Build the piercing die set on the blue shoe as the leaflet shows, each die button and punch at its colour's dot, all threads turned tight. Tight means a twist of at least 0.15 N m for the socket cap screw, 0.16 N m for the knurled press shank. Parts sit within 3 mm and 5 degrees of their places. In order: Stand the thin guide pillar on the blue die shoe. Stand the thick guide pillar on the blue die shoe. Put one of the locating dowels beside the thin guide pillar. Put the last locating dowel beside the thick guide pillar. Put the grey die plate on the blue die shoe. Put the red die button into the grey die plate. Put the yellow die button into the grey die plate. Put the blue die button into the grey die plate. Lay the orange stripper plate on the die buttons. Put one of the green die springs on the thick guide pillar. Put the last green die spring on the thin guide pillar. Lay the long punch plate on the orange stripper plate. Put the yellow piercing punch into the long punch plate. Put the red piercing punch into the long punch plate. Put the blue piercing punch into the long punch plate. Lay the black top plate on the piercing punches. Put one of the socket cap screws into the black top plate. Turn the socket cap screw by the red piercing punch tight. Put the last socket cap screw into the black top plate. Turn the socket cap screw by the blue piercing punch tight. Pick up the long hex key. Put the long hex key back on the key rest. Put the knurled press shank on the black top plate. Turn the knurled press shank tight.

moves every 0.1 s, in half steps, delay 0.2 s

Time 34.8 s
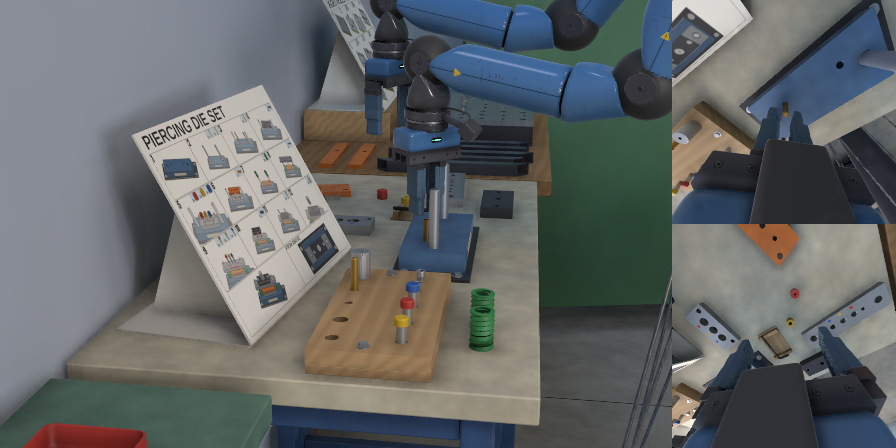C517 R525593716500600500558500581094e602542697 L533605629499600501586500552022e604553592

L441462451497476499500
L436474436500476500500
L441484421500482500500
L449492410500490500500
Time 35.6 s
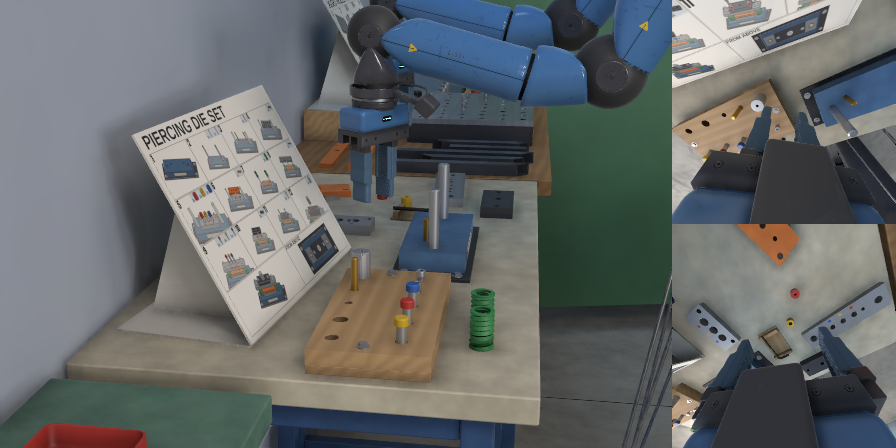C517 R525593716500600500558500581094e602543697 L512596601500600501573499569036e591548587

L479524422500508500500
L485530439500506500500
L490534459498504501500
L497536479
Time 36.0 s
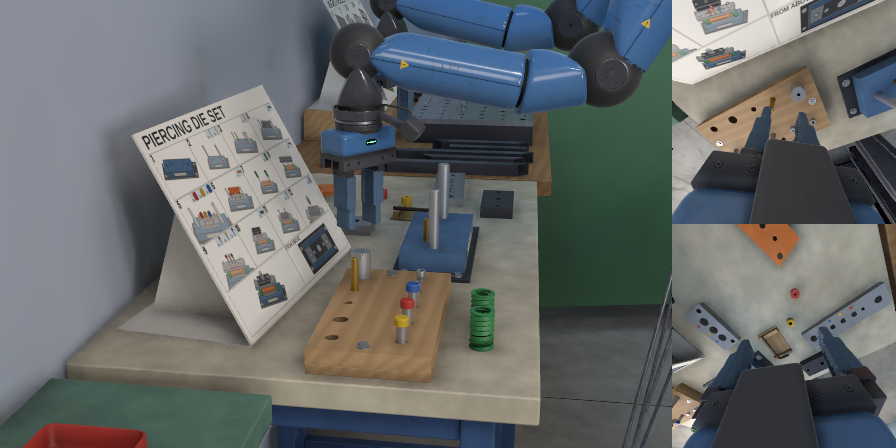C517 R525593716500600500558500581094e602543697 L507601582501600501576499565036e587547580

L500524493
hold
L500500500
hold
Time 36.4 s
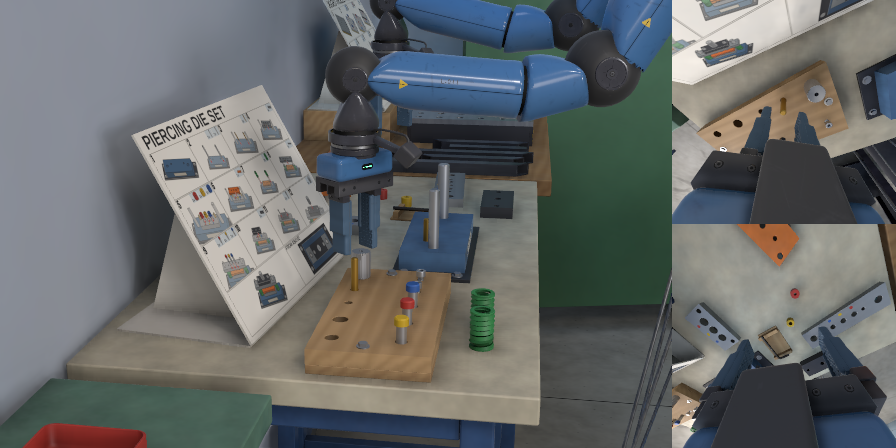C517 R525593716500600500558500581094e602543697 L506607578500600500577500564036e586546578

hold
L500518500
L499538498
L499544498
L500538500
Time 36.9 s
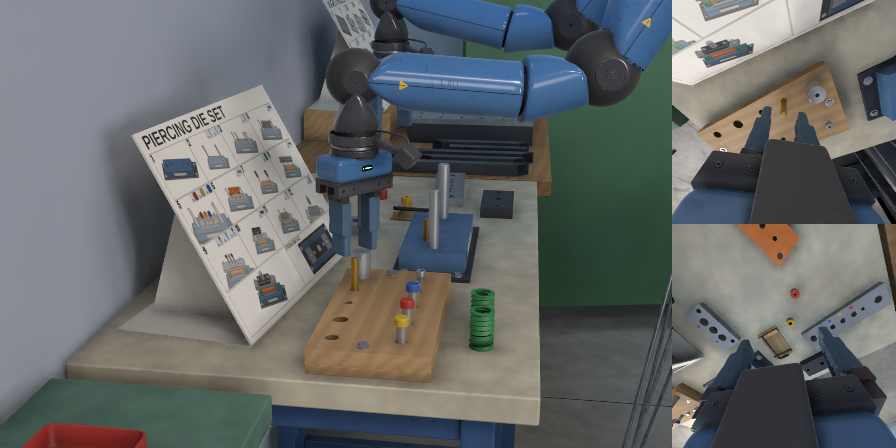C517 R525593716500600500558500581094e602542697 L506608578500600500577500564036e586546578

L500522500
hold
L500498500
L501498502500500500464
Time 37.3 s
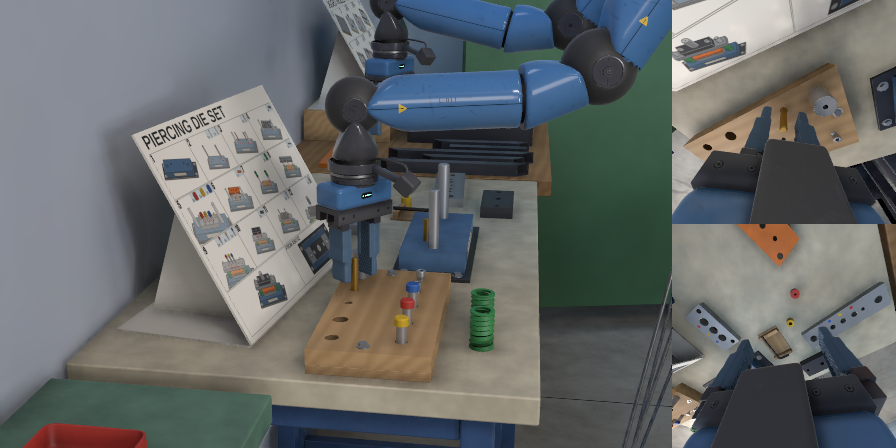C517 R525593716500600500558500581094e602543697 L506617578500600500577500564036e585546578

hold
hold
hold
hold
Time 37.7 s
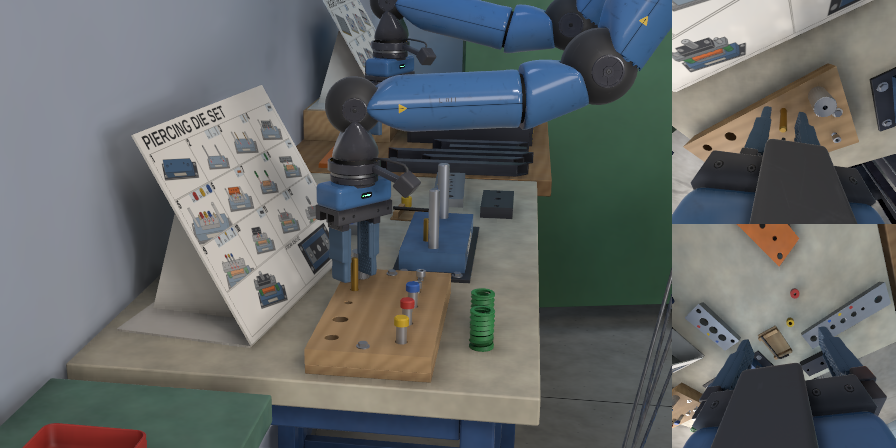C517 R525593716500600500558500581094e602542697 L506616578500600500577500564036e585546578

hold
hold
hold
hold
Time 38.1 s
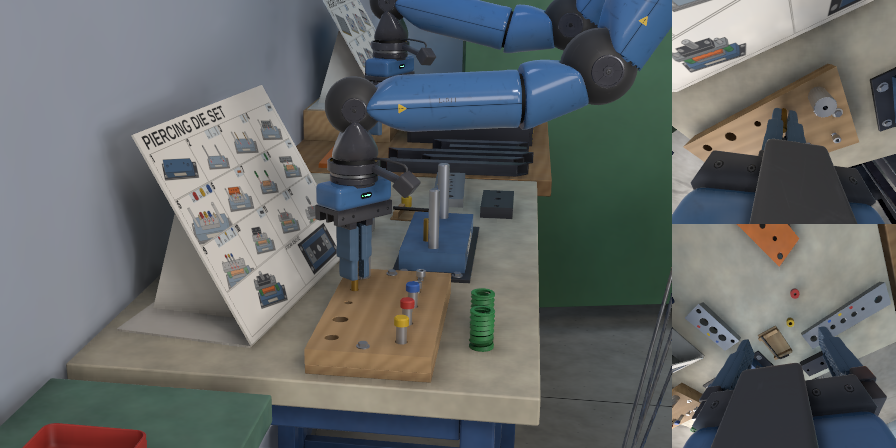C517 R525593716500600500558500581094e602543697 L506616578500600500577500564009e585546578

hold
L500476500
L501450502500502500500
L505440509500504500500
L511440519500508500500
L520446537500516500500
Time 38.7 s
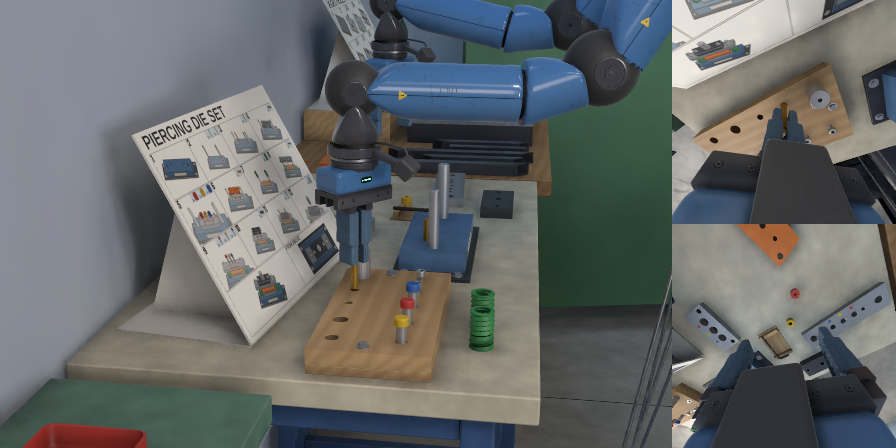C517 R525593716500600500558500581094e602542697 L506609578500600500578500563009e586546578

L526456556499522498500
L532468574499528498500
L539478586502534499500
L542484591502536499500
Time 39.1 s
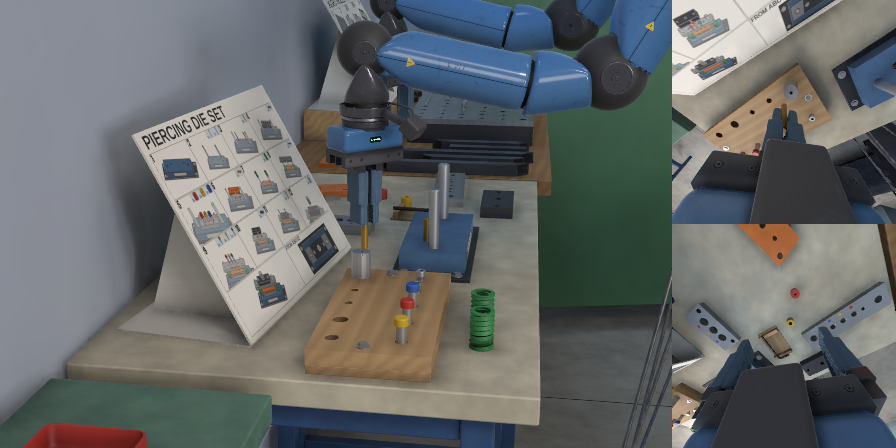C517 R525593716500600500558500581094e602542697 L510598588500600499585501552009e589548581

L543490593500536500500
L542494594500536500500
L542500594502536499500
L541502592502536499500
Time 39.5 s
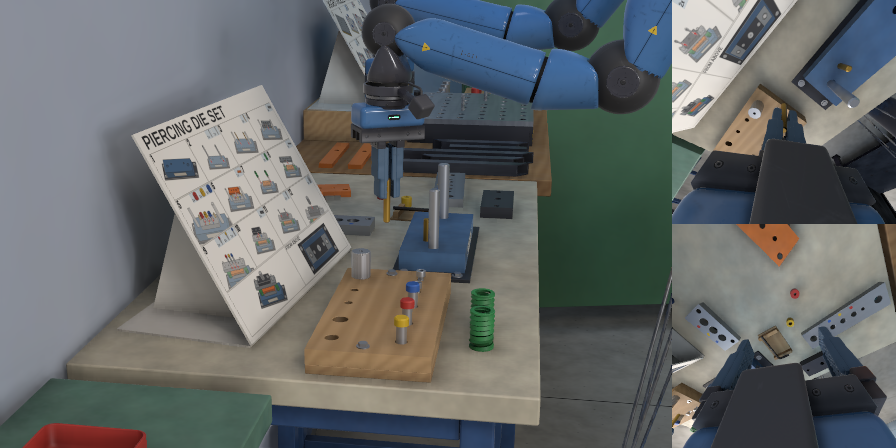C517 R525593716500600500558500581094e602542697 L519595608499600499596501527009e595550587

L541506592500534500500
L542510594500534500500
L542512594502536499500
L540514590502536499500
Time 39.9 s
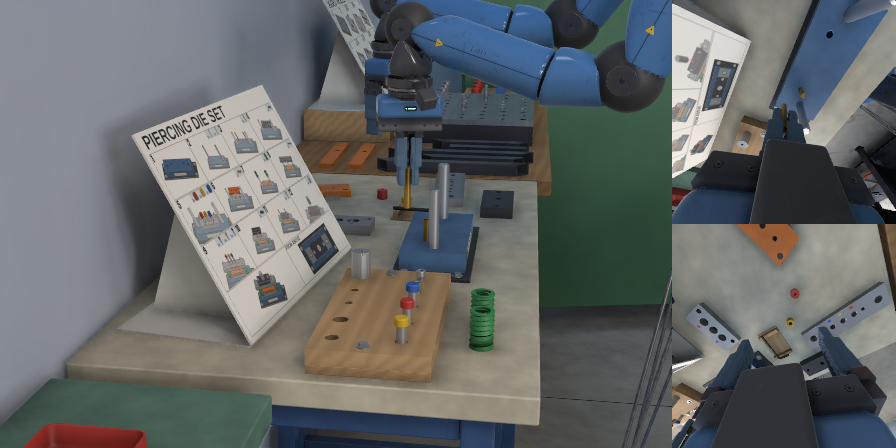C517 R525593716500600500558500581094e602542697 L528597629500600499600500500009e599551594

L539520586500534500500
L532528574500528500500
L526534556502522499500
L516536535502514499500
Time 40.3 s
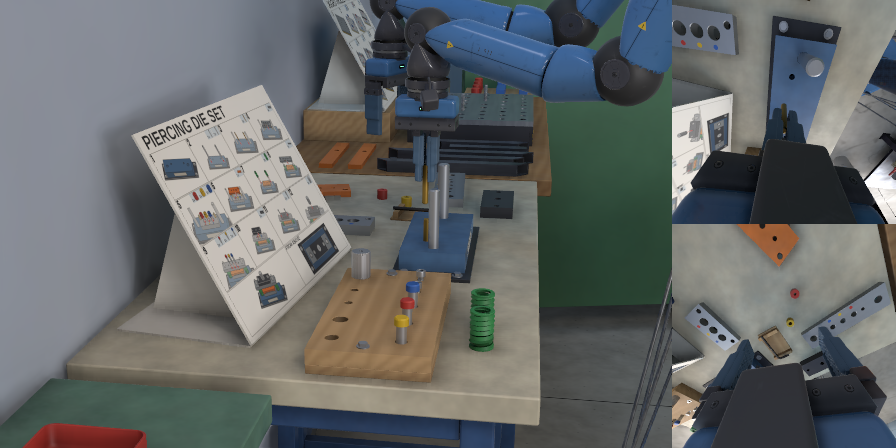C517 R525593716500600500558500581094e602542697 L538602650500600499596500471009e601550602

L508536518
L504522507501502502500
hold
hold
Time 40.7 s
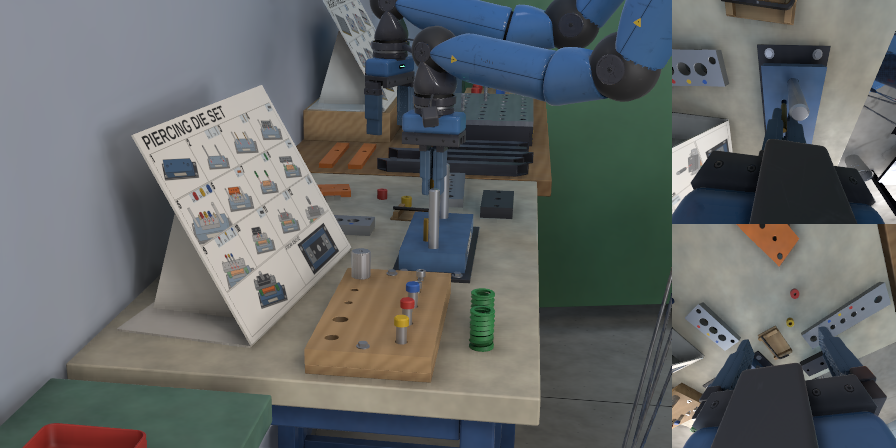C517 R525593716500600500558500581094e602543697 L540609656500600499594500465009e601549604

hold
L500500500
hold
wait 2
L500500500
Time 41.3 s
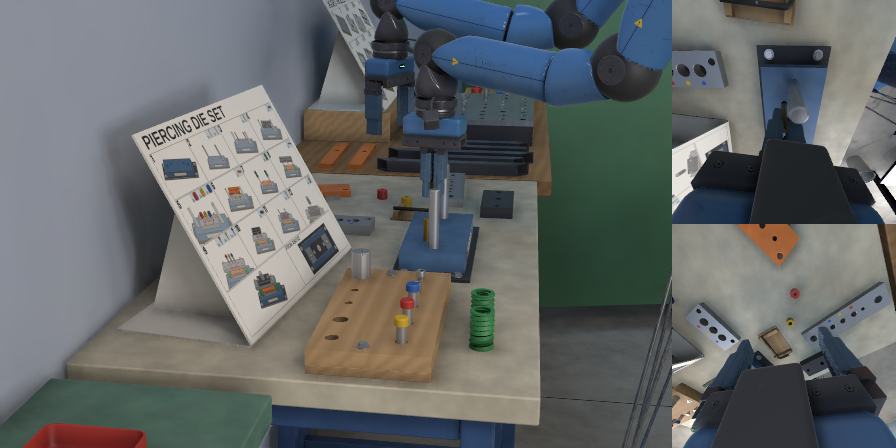C517 R525593716500600500558500581094e602543697 L540609656500600499594500465009e601549604

L500504500502500499500
L499508498
L499510498
L500510500
L500510500
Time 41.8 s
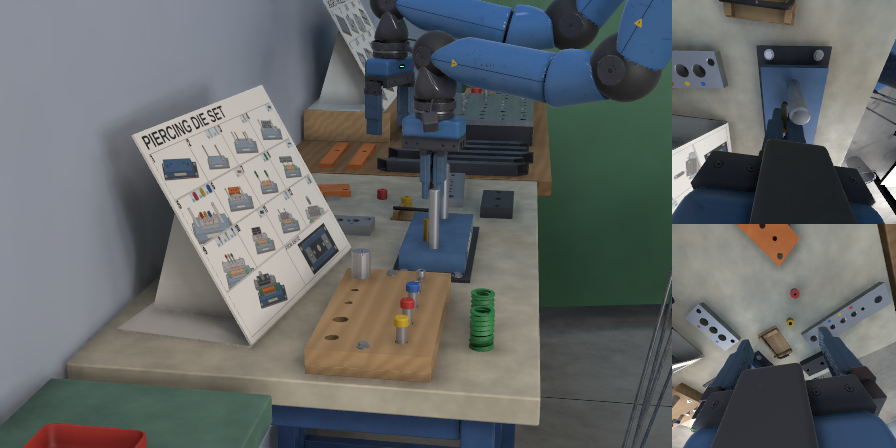C517 R525593716500600500558500581094e602542697 L540610656500600500594500465009e601549604

L500510500
hold
hold
hold
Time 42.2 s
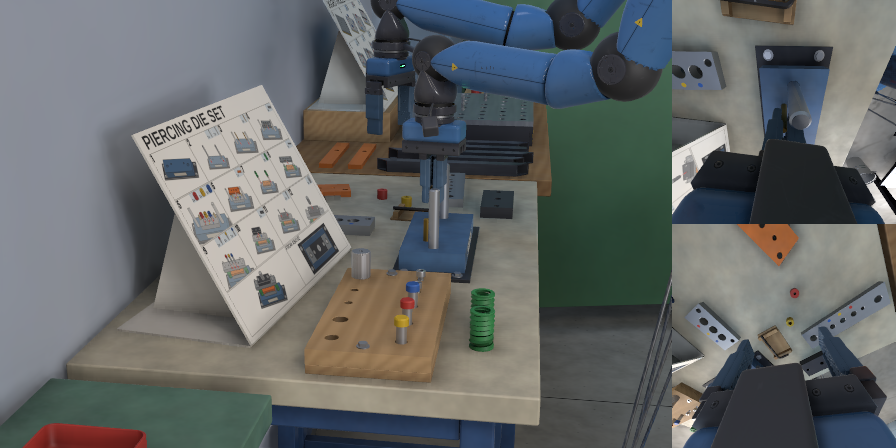C517 R526593716500600500558500581094e602542697 L540612656500600500594500465009e601549604

hold
L500512500
L499526498
L499528498
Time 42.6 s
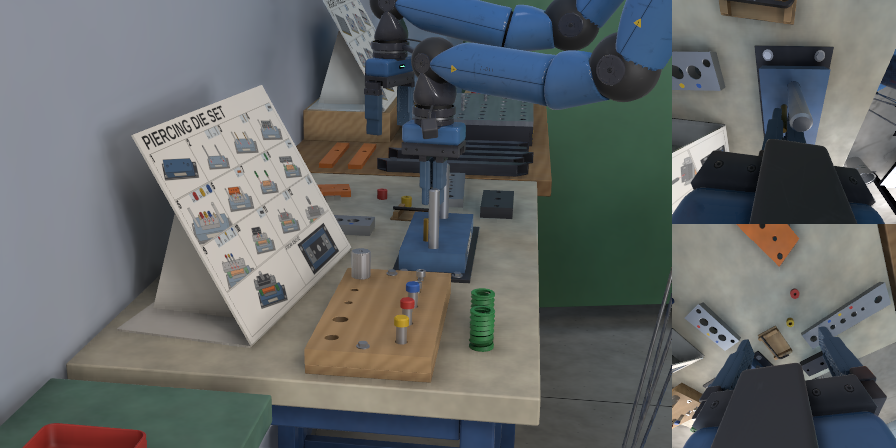C517 R525593716500600500558500581094e602543697 L540612656501600500594500465009e601549604

L499522498500500500513
hold
L499502498
hold
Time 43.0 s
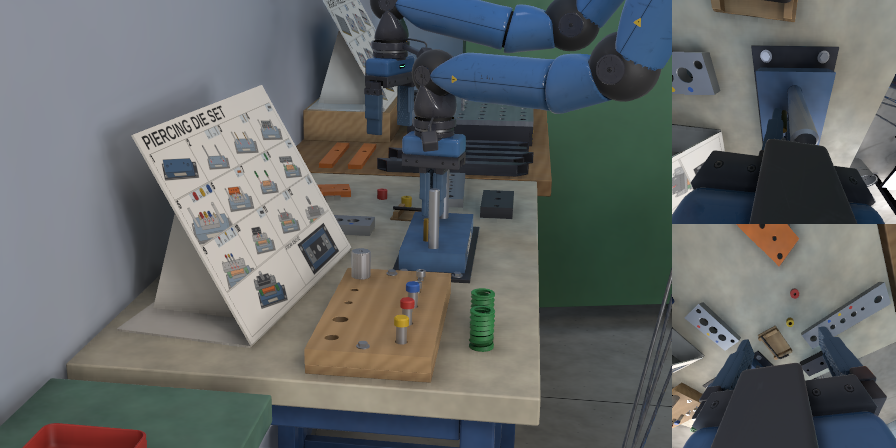C517 R525593716500600500558500581094e602542697 L540618656500600501594500465009e600549604

hold
hold
hold
hold
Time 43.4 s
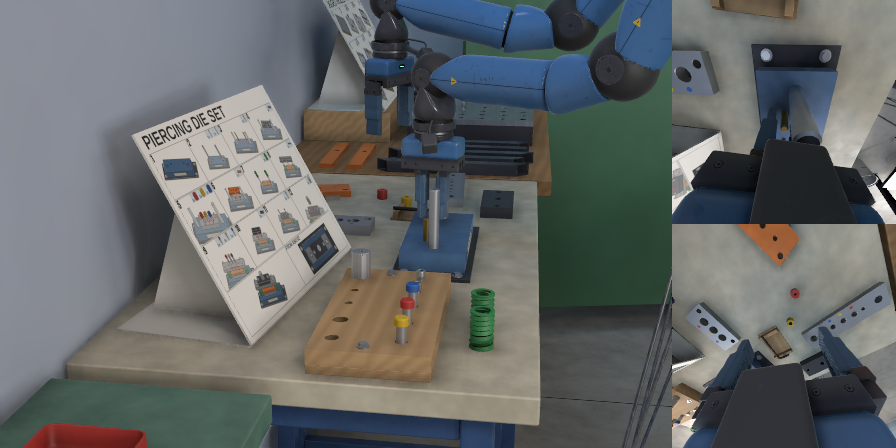C517 R525593716500600500558500581094e602543697 L540618656500600500594500465022e600549604

L501500502
hold
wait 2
R518508510500504500500 L500482500
R538516524500508500500 L500462500
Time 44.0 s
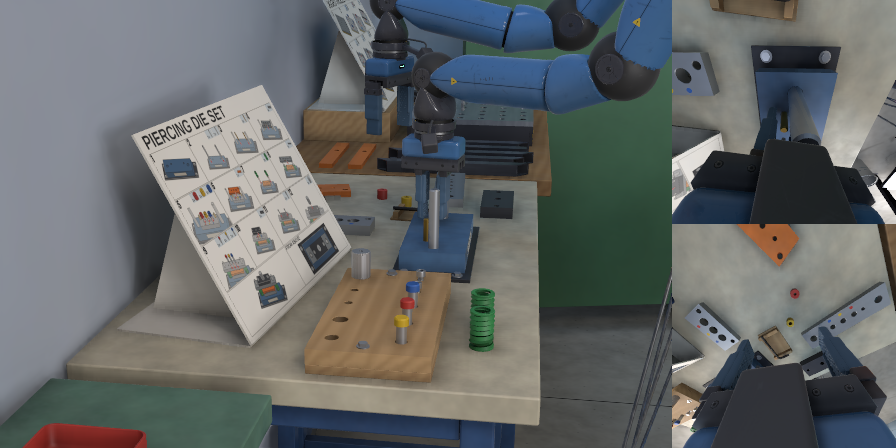C517 R525593716500600500558500581094e602542697 L540618656500600500594500465022e600549604

R555524537500512500500 L502446499
R566530545500514500500 L503440501
R571534546500516500500 L501448502
R569532543500516500500 L500460500
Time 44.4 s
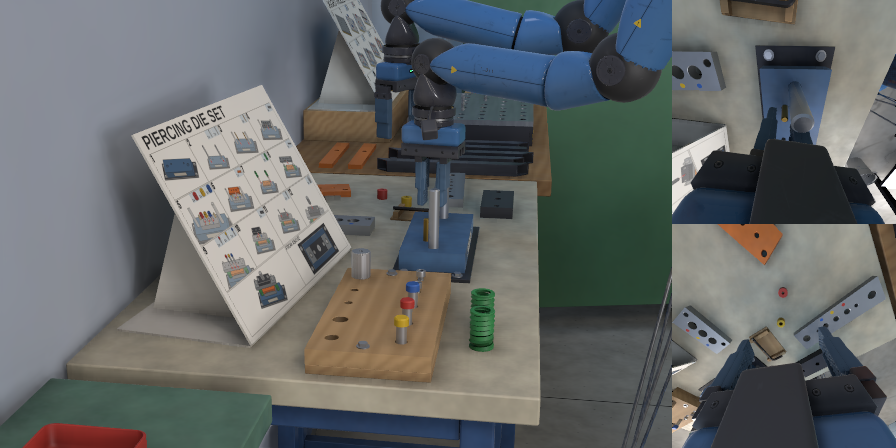C517 R532596720500600500563500578094e608546698 L540611656500600501594500465022e601549604

R555524535500512500500 L500478500
R539518526500508500500
R520510514
hold
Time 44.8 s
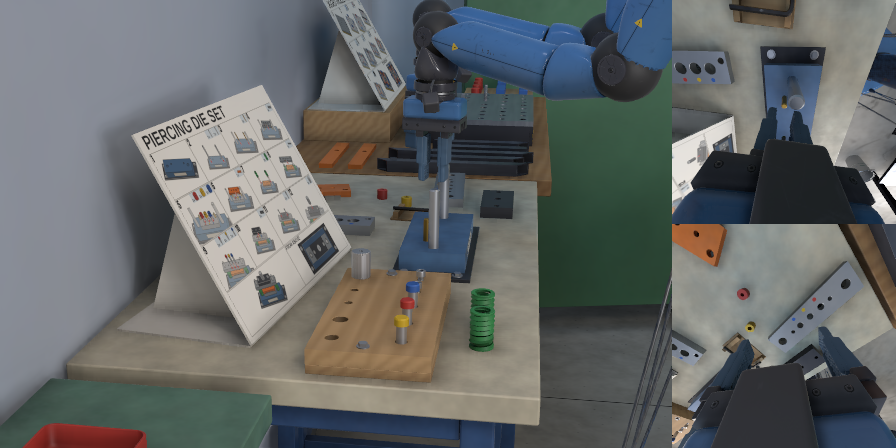C517 R547603730500600500571500571094e620551698 L540602656500600501594500465022e601549604

hold
hold
B503501503
B508504509
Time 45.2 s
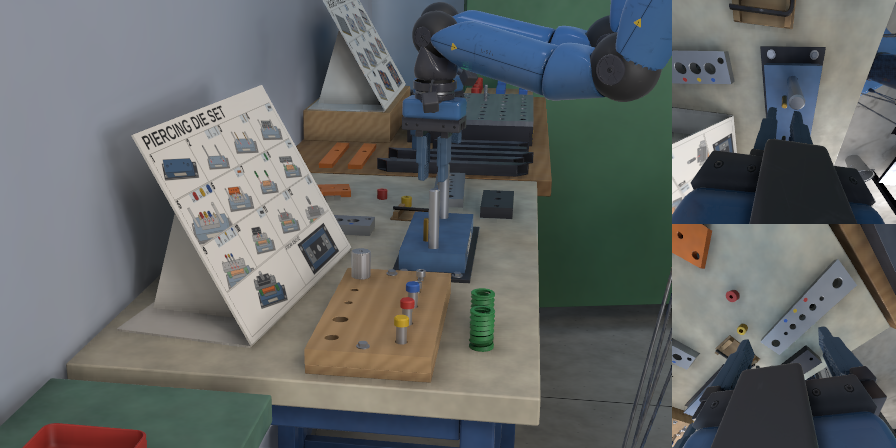C517 R549604732500600500572500570094e622552698 L540602656500600500594500465022e601549604

B514507515
B519509520
B524511525
L495502496 B527514530
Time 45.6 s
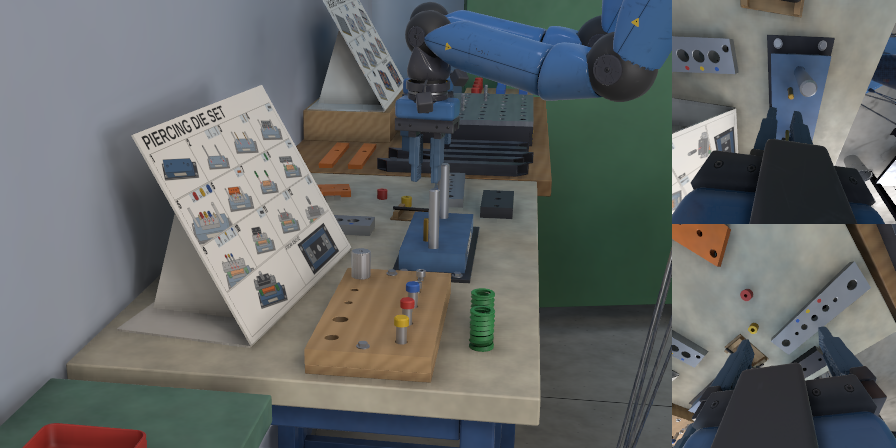C517 R542604727499600500570501572094e616552696 L535602651500600500595500468022e598549602

B530516533
B531516534
B532516535
B531516535
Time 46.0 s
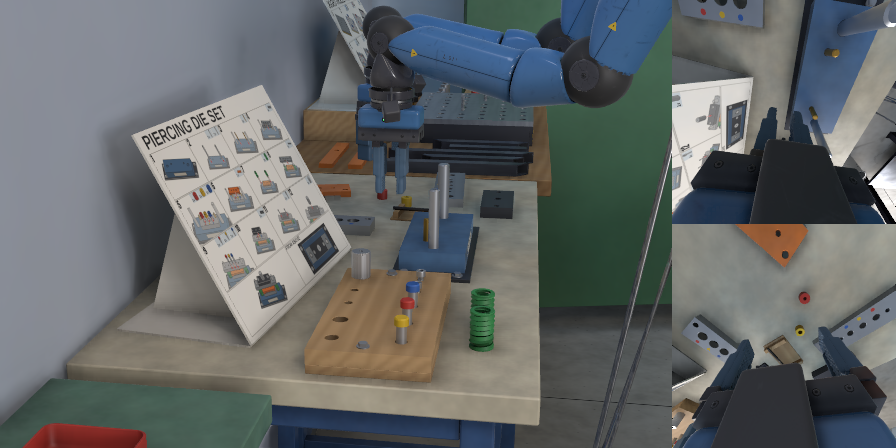C517 R519604711500600500562500578094e598552688 L519602635500600500597500477022e588549592

B530515533
B528514530
B525512527
B520510522
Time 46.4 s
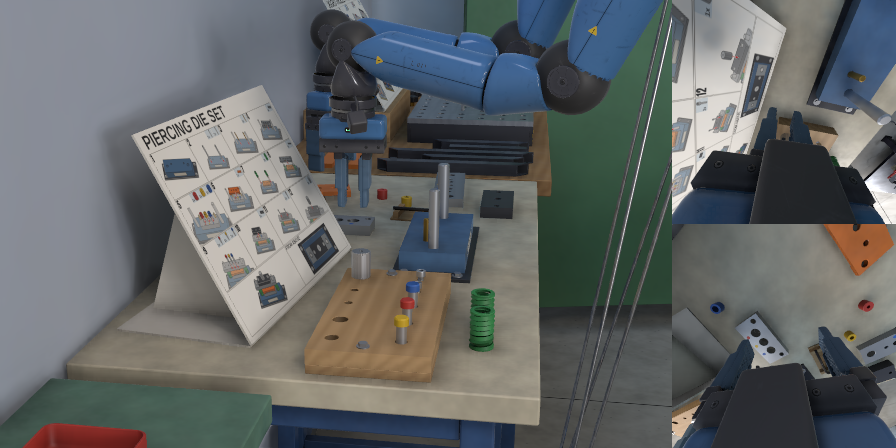C517 R496604691500600500554500584094e577552677 L505602615500600501599500487022e577549581

B515508517
B510505511
hold
hold
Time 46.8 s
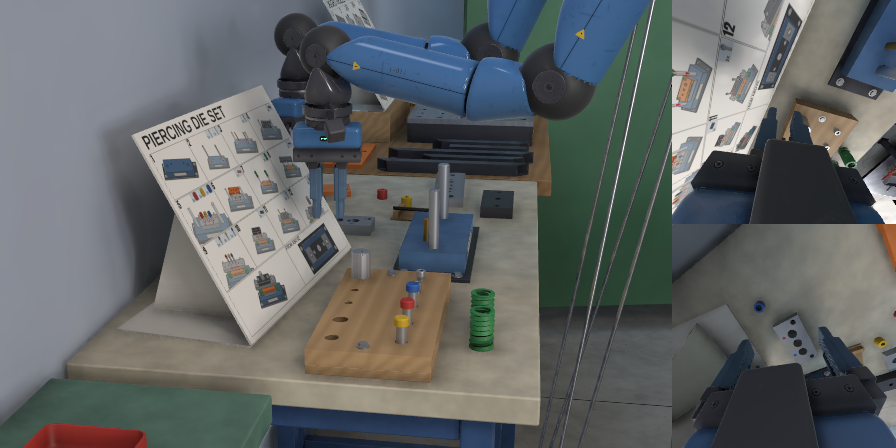C517 R483604678500600500549500587094e564552668 L497602603500600501600500493022e571549572

hold
hold
hold
hold
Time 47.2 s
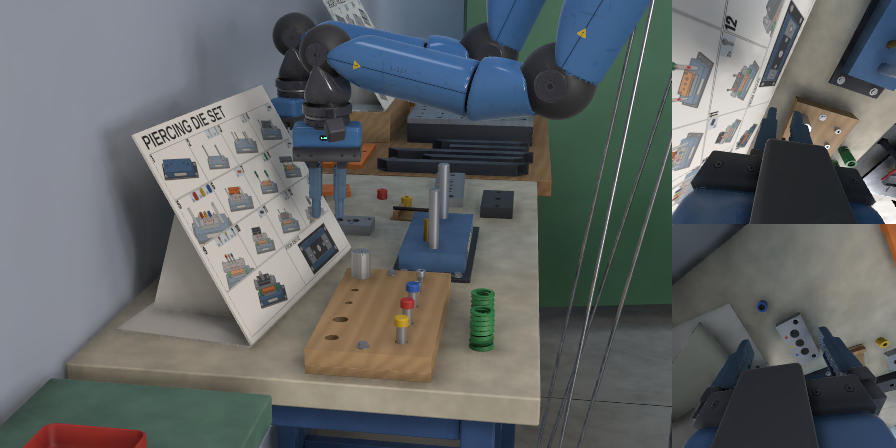C517 R484604678500600500548500588094e562552667 L497602603500600500600500494022e570549571

R516512495500492500482
R535524496500482500500
R553536494500472500500
R561542494500466500500
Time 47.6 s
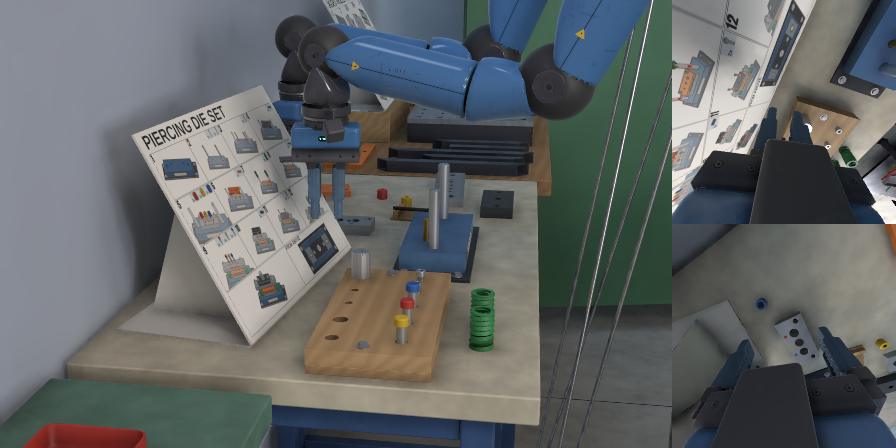C517 R486606677500600500544500590094e564552667 L496602602500600501600500494022e570549571

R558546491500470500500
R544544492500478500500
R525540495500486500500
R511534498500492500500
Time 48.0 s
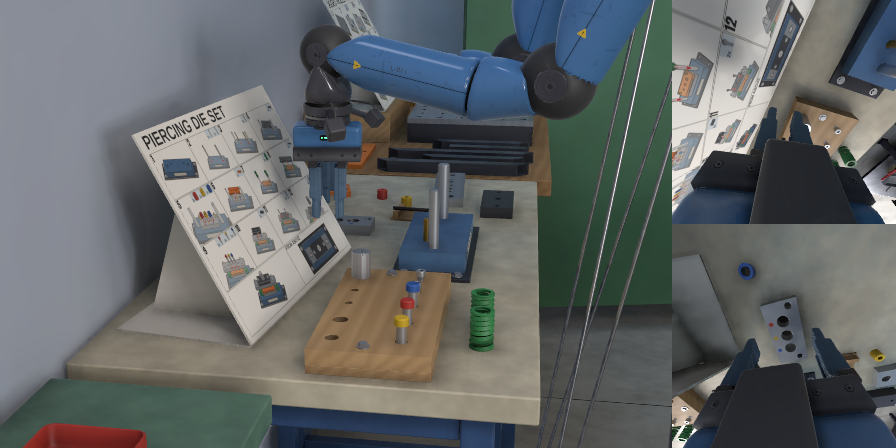C517 R498615676500600500524500597076e576556666 L497602603500600500600500494022e570549571

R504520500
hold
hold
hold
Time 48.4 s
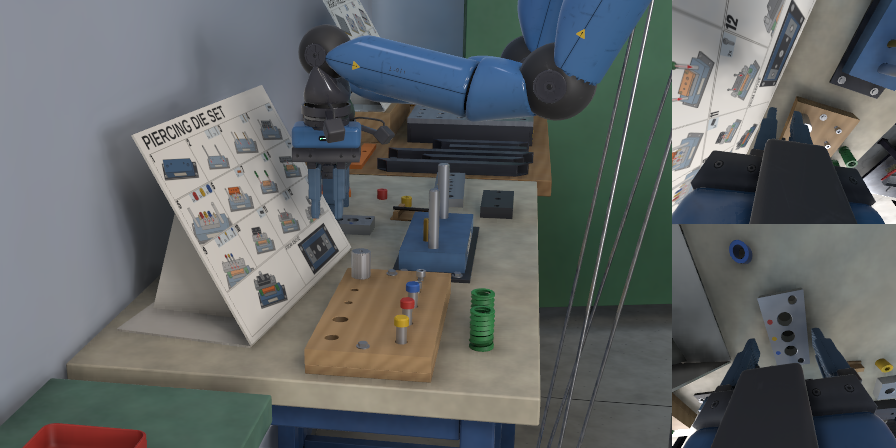C517 R500621675500600500518500598076e579557665 L497602603500600500600500494022e570549571

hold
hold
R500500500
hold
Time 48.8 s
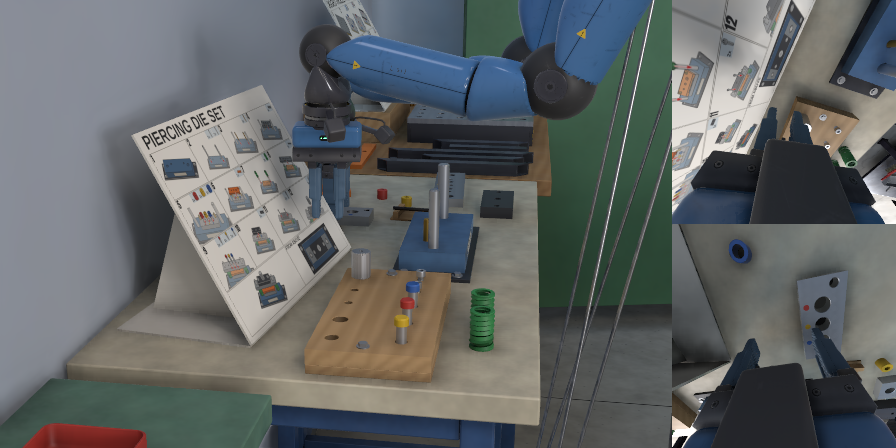C517 R500621675500600500518500598076e579557665 L497602603500600500600500494022e570549571

R501498518
R502494538
R501498548
R502506550503498501500
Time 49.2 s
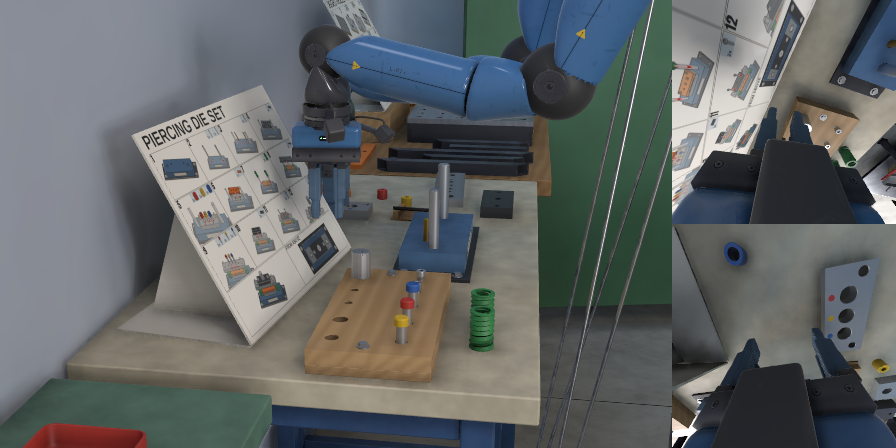C517 R500621678500600500518500598076e579557665 L497602603500600500600500494022e570549571

R502514538
R501520521
R502526508
R501530502500500500460
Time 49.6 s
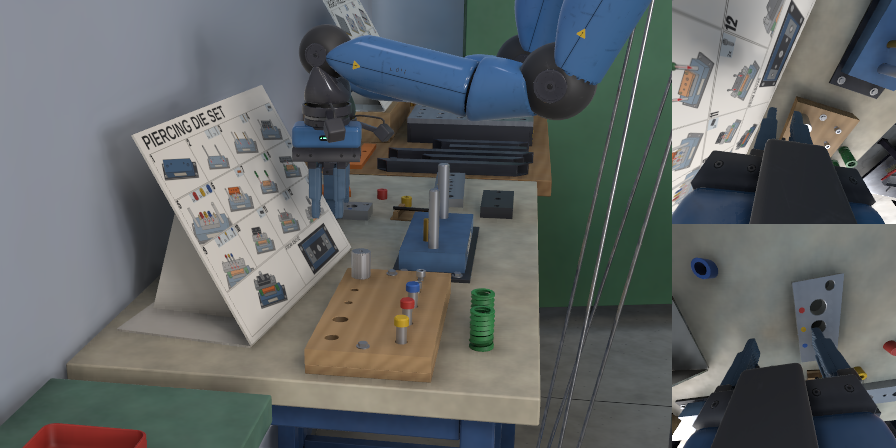C517 R500623687500600500518500598076e578556667 L497602603500600500600500494022e570549571

R500528500500500500460
R500528500497500499460
hold
hold
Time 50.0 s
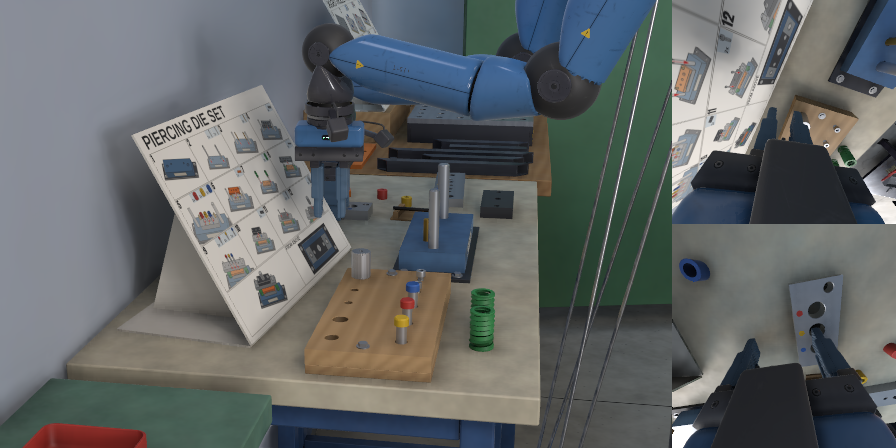C517 R500625688500600504518497598076e577556668 L498602602500600501600501494022e570549571

R501526490489500502460
R501528486491500501460
R502528485491498501462
hold
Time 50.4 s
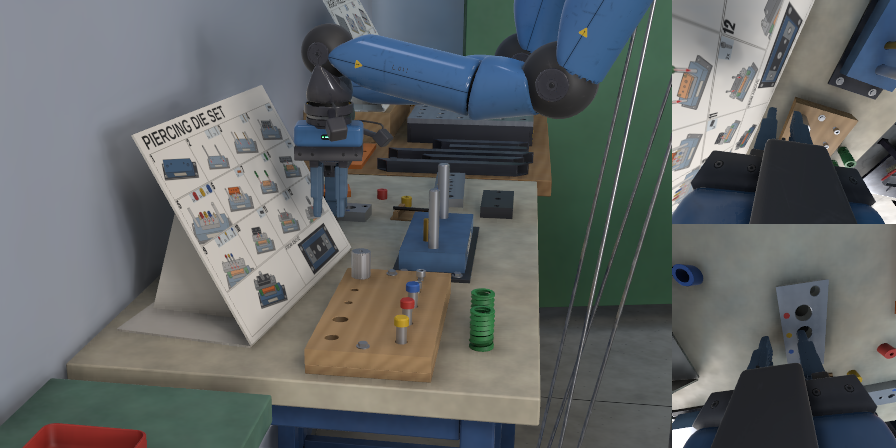C517 R500625690500600504519496598038e576556668 L497602603500600500600500494022e570549571

hold
hold
hold
hold
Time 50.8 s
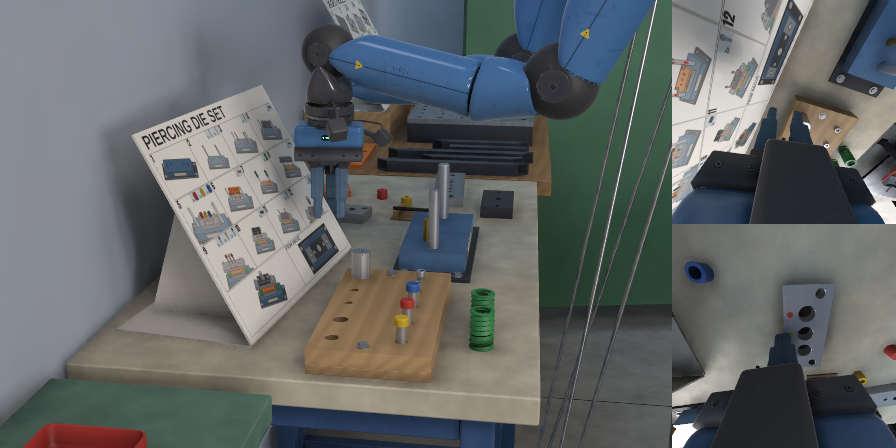C517 R500625687499600502517498598000e576556668 L497602602500600501600500494022e570549571

hold
hold
hold
R497504502
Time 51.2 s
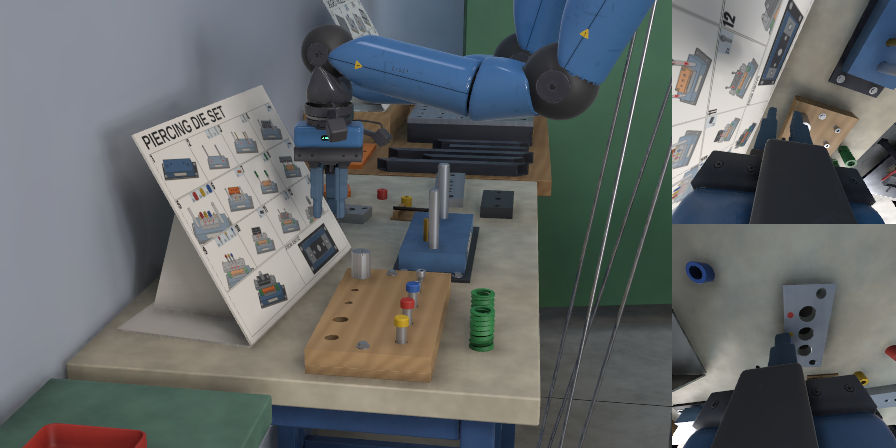C517 R500625687499600501517500598000e576556668 L497602602500600501600500494022e570549571

hold
hold
hold
hold
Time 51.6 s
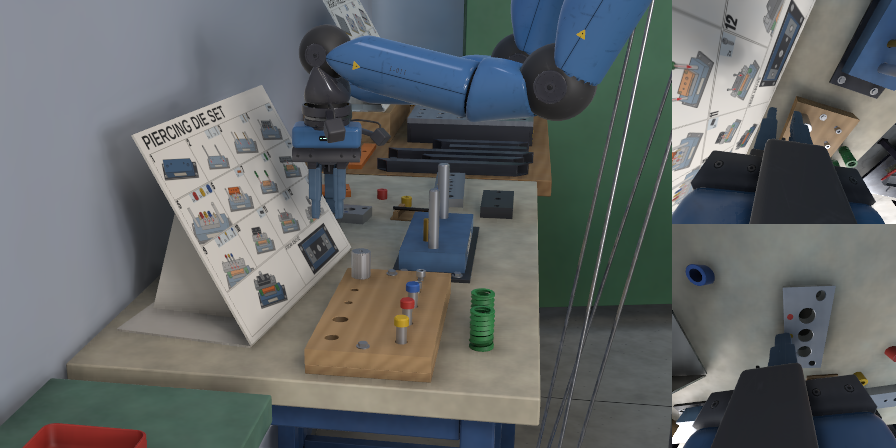C517 R499625688500600500517500598000e576556668 L497602603500600500600500494022e570549571

R502498499
hold
hold
hold
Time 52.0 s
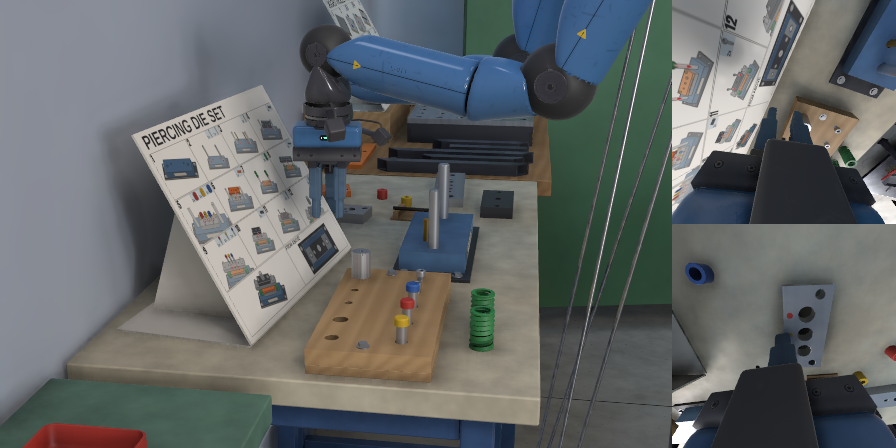C517 R499624688500600500518500598000e576556668 L497602603500600500600500494022e570549571

hold
hold
R500500500500500500540
R500500500500500500540
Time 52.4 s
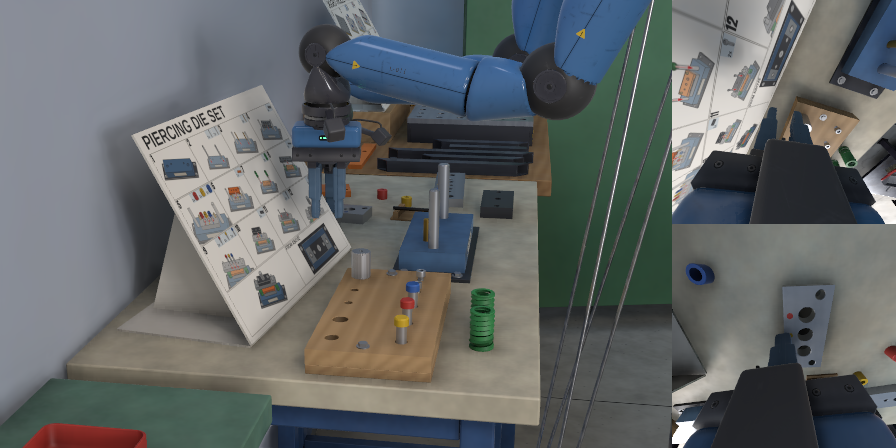C517 R499624688500600500518500598000e576556668 L497602603500600500600500494022e570549571

R498500501500500500540
R500500500500500500540
R500500500500500500540
R502500499500500500540
R500500500500500500540
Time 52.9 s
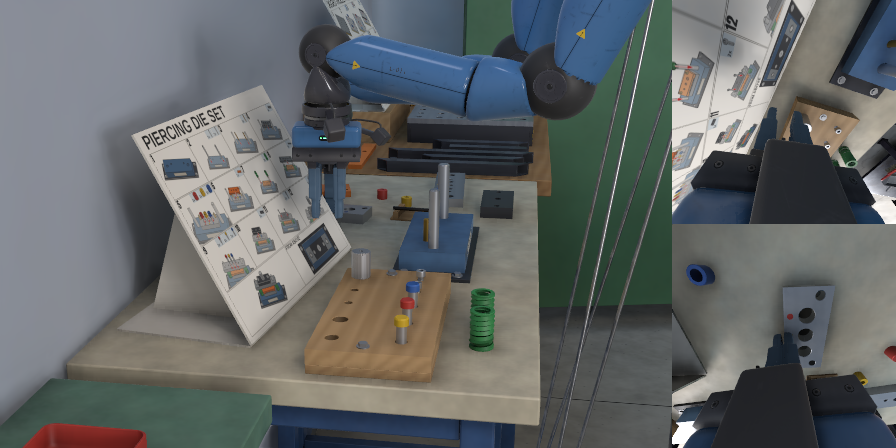C517 R499624688500600500518500598010e576556668 L497602603500600500600500494022e570549571

R500500500500500500537
hold
hold
hold
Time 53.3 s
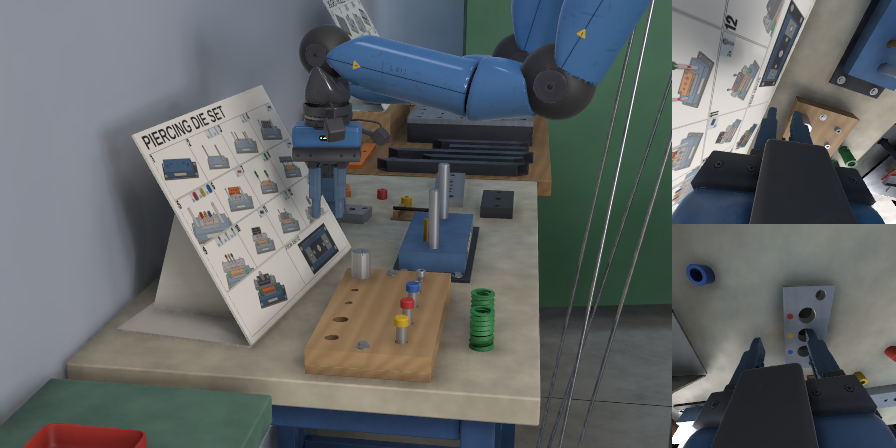C517 R499624688500600500518500598068e576556668 L497602603500600500600500494022e570549571

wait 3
R505500501
R510498501
R507488500
R503478501
